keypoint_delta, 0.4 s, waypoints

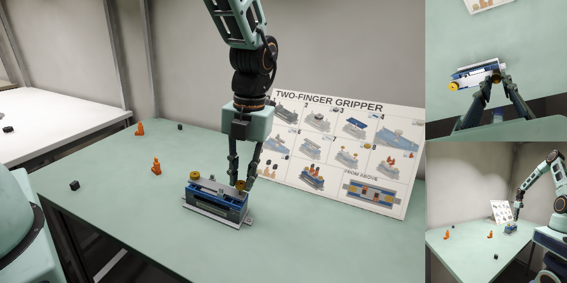R 74 332 433, 0 100 -1, 88 0 -47, 27. Base. Camera 460, 1 47 88, 100 -1 0

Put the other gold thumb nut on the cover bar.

R499502501510501494491501504
